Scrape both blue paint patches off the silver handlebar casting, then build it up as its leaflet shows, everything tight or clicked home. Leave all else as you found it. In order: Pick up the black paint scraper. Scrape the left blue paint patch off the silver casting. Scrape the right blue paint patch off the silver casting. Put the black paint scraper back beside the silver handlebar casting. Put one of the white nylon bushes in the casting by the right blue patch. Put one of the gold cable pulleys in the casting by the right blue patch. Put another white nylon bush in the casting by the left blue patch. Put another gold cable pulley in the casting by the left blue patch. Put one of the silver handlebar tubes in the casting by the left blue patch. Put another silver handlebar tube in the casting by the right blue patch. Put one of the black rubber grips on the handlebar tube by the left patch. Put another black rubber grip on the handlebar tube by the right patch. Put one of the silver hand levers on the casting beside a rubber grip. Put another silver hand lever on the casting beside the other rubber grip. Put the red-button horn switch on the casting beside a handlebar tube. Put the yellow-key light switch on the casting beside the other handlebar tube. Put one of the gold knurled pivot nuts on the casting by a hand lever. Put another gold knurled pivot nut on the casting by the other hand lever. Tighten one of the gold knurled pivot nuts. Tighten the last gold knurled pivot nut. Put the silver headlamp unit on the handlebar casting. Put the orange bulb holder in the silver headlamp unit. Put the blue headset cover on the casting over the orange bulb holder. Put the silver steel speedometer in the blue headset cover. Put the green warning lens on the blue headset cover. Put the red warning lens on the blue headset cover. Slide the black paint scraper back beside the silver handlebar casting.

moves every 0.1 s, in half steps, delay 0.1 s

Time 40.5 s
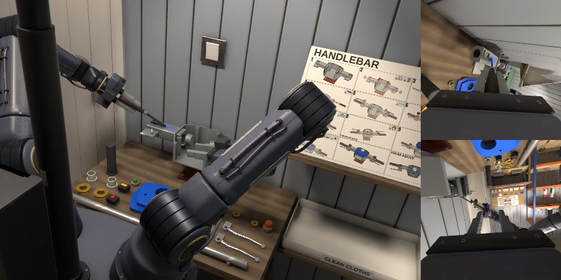C530 R499660504416523549449498414036e553586426 L452659563583556500556417500021e386583500

L537508494
L539508495
L531506494
L500492496
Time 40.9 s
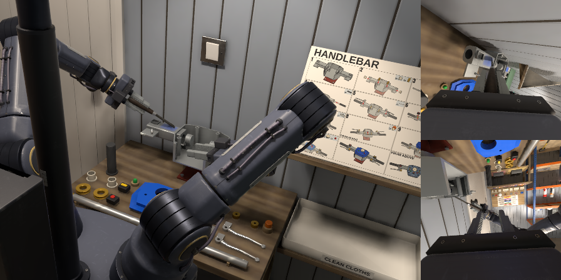C530 R499660504416523549449498414036e553586426 L459659563583556500556417500021e389583501

L464480498
L432480500
L419494500
L445514501
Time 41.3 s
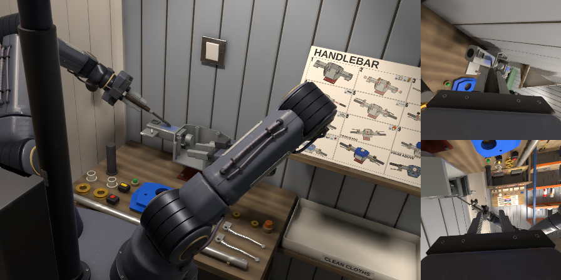C530 R499660504416523549449498414036e553586426 L453657563581559500559419500021e387581499

L484524500
L515518496
L531512496
L539510495
